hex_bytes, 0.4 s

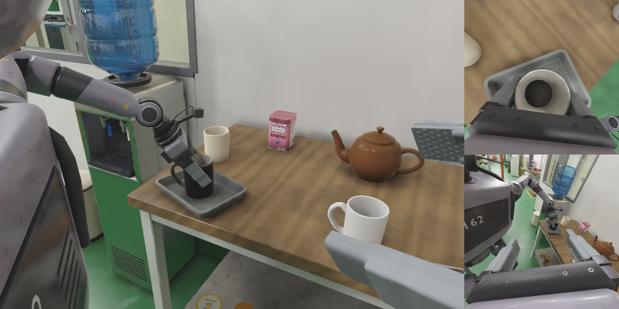R 102 113 173, -55 27 79, 68 -41 61, 94. L -80 422 751, 55 83 9, 17 -1 -99, 83. Camera 488, 0 44 90, 100 1 0

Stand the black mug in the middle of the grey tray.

8008008008008008000007E17FF82480080080046D
